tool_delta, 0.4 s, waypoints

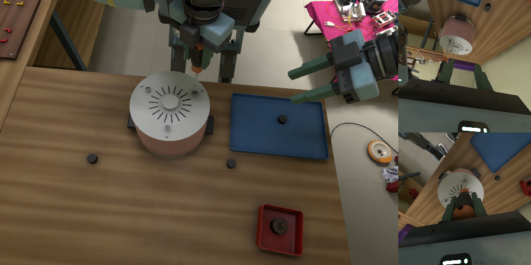R 28 448 370, 0 100 0, 81 0 -59, 33. L 217 407 279, -71 71 4, -6 -1 -100, 46. Base. Camera 730, 6 92 40, 100 -7 0

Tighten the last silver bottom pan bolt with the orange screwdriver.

R501499502500500600467 L500500500500500500500 B500500500
